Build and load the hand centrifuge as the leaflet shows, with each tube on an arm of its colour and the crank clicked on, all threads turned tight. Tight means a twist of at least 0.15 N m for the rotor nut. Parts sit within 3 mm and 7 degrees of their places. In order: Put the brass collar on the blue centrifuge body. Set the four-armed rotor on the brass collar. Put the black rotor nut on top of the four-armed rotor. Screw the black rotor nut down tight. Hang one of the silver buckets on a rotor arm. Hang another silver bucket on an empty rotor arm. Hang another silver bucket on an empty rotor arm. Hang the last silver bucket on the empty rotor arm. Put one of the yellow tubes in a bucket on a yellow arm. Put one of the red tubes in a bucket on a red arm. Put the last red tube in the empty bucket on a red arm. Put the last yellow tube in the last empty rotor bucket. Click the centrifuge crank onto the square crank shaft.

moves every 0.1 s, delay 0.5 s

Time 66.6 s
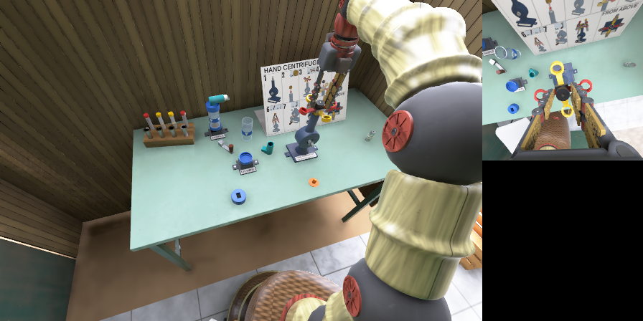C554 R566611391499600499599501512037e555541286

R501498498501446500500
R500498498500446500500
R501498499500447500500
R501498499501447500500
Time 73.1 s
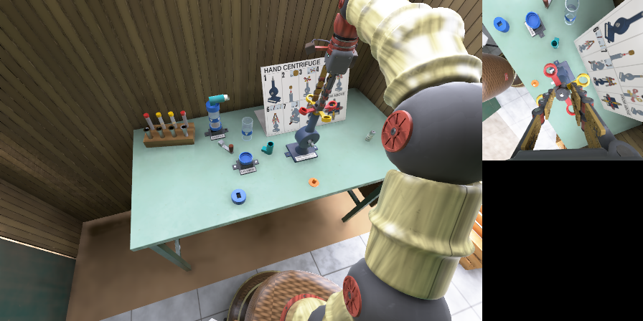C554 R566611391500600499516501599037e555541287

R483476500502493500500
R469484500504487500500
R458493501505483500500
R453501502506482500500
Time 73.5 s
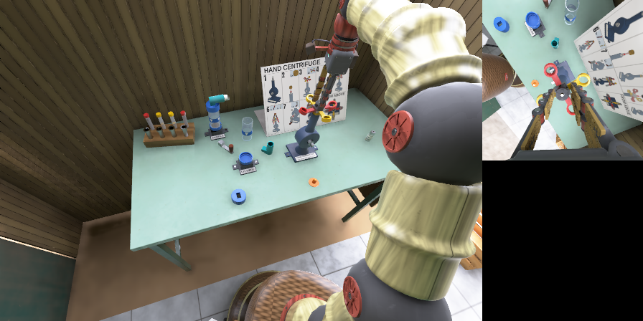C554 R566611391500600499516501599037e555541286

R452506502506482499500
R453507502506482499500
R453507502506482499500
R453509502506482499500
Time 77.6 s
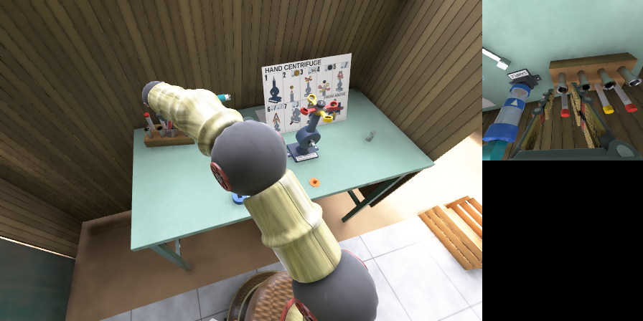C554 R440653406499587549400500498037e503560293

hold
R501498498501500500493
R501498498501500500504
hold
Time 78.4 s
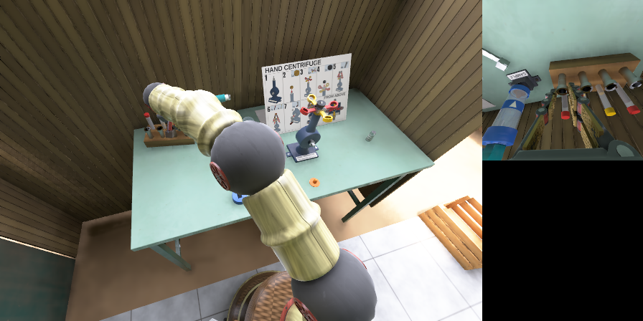C554 R440654407499587549400500498026e503561294

R501466498
R503464498
R506464498
R516464497501501501500
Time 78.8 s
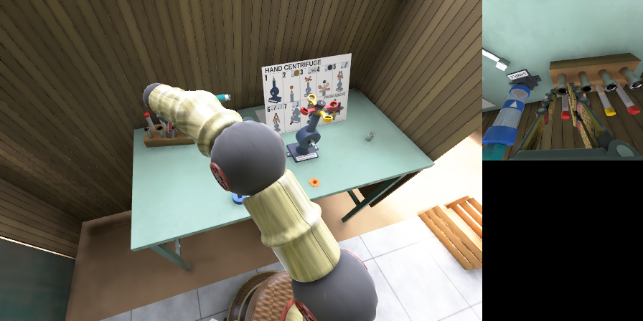C554 R440654406499587549400500498026e503560293

R530464495503501501500
R541465493504501501500
R546468491503502501500
R547471492503502501500
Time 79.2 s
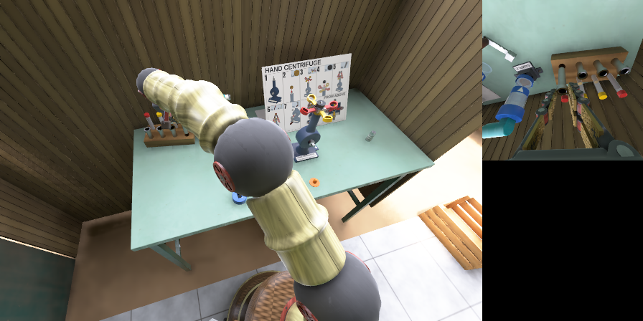C554 R440641406499587550400500498026e505557291

R547474492503502500500
R548474492503502500500
R549474492503503501500
R549474491503503501500
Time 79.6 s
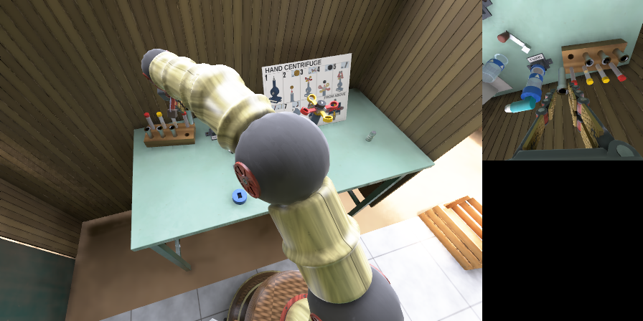C554 R451626405498585553400498499026e514548284

R549476491503502501500
R549476492504502501500
R550477492504502500500
R550477492503502500500
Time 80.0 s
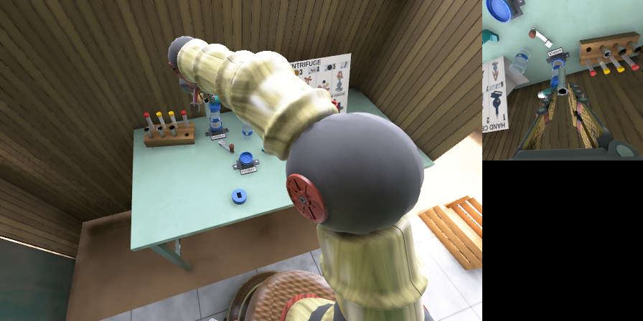C554 R471615402498582557400497501026e526540273

R550478492503502501500
R551478492503502501500
R551479492503502501500
R551479492504502501500
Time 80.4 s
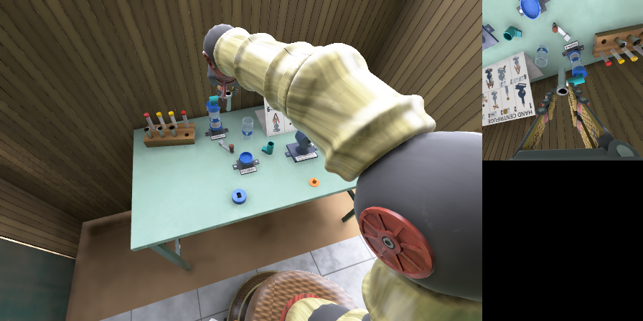C554 R491606399498579561400494504026e537534262

R552480493504502501500
R552481493504502501500
R552482493503502500500
R553485494503502500500
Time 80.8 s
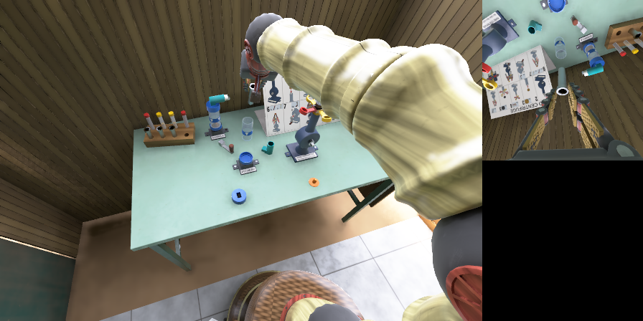C554 R513597396498576565400492506026e544531251

R554488495503502501500
R551496497504503501500
R546506501504503501500
R534514504503502500500
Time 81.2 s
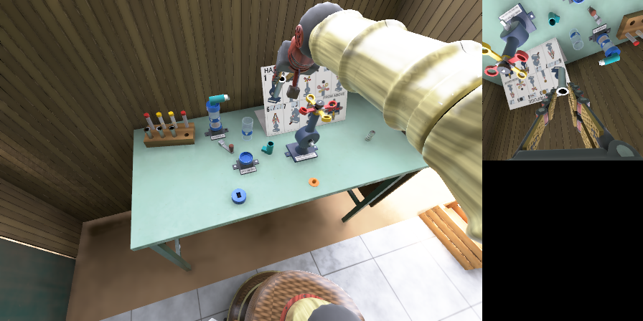C554 R534589393497572569401489507026e548530241

R519517505502501500500
R507513503
R501506501
R500500499
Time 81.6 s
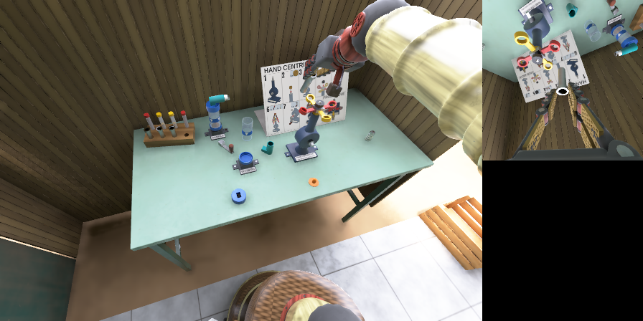C554 R556585392498569573401487509026e548530237

R500500499
hold
hold
hold
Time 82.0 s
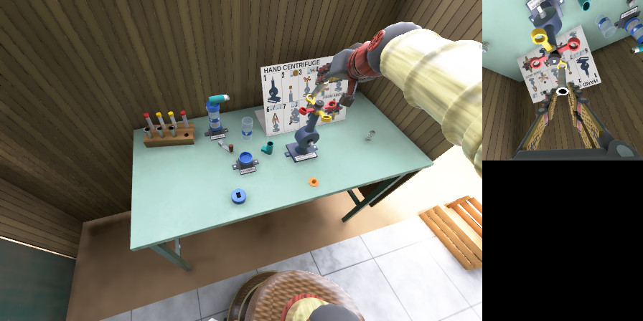C554 R565592394498566575402486510026e549531239

hold
R500502502
R499506505500500501500
R499511507
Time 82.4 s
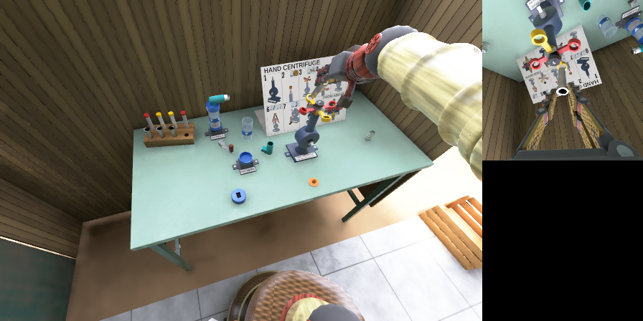C554 R565593394499566575402486510026e549531240

R499514506
R499520506
R498526508500500500500
R498528509500501500500
R498526508
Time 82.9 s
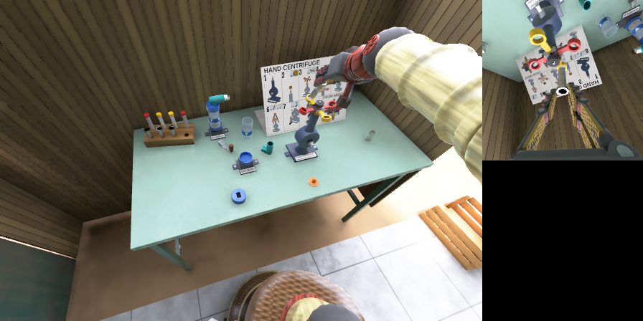C554 R565594395498566575402486510026e549531242

R499518505
R500510502
R500503500
hold
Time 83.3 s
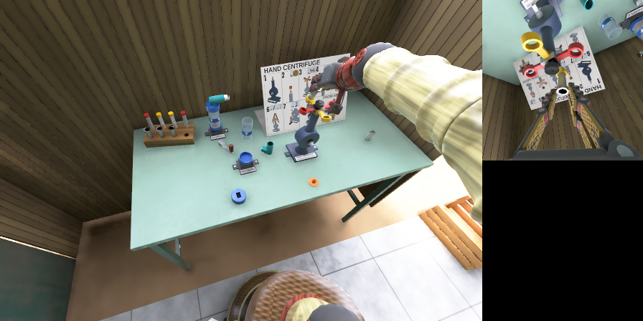C554 R564603399498567575402486510026e550532247

hold
R501500499500500500511
hold
hold
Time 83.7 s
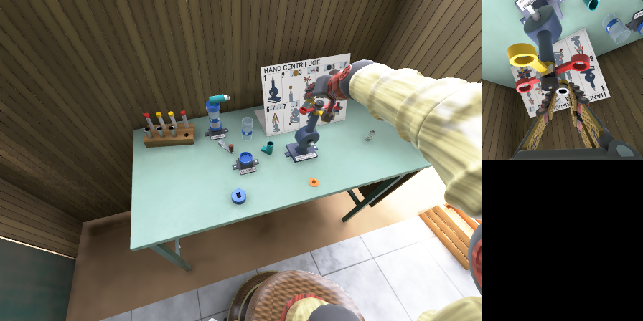C554 R563612402499567575402485511026e551534251

hold
hold
hold
hold
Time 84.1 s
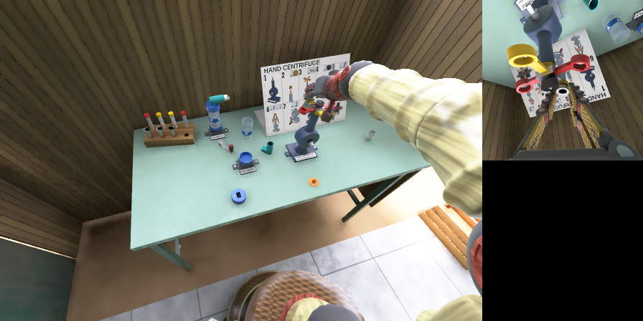C554 R563612402499566575402485511026e551534252

hold
hold
R500489493
R496481487499499500500
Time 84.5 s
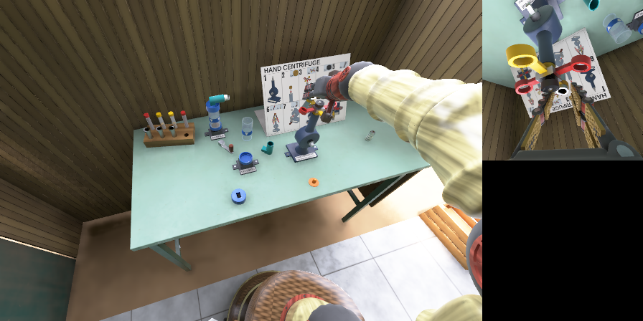C554 R563613402499567575402486511037e551534251

R481479484498496498500
R464487487496492496500
R452496493495490496500
R448503498495489496500
R447507500495488496500
